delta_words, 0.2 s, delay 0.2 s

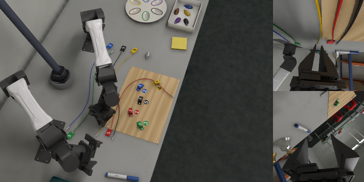R -167 1208 460, 76 63 13, 28 -51 81, 75. L -167 1308 626, -35 72 -60, 84 -5 -54, 16. Camera 1340, -1 86 52, 100 1 0

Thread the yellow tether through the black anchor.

R right 0 L down 8 ccw 1 tipleft 1 open 1
